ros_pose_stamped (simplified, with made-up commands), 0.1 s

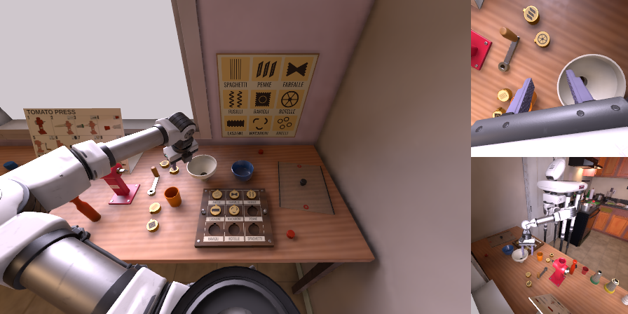R 732 217 131, 26 26 -93, 69 -73 -1, 56. Base. Head 0 43. Camera 253 0 609, 73 0 -68, 0 -100 0
pose: {position: {x: 0.7322, y: 0.2172, z: 0.1306}, orientation: {x: -0.913, y: -0.361, z: -0.173, w: 0.075}}
gripper: {position: 0.0565}
base: {forward: 0.0000, left: 0.0000, turn_left: 0.000}
head: {pan: 0.001, tilt: 0.750}

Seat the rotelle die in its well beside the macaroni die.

pose: {position: {x: 0.7563, y: 0.2447, z: 0.1177}, orientation: {x: -0.860, y: -0.483, z: -0.143, w: 0.086}}
base: {forward: 0.0000, left: 0.0001, turn_left: 0.000}
head: {pan: -0.001, tilt: 0.749}
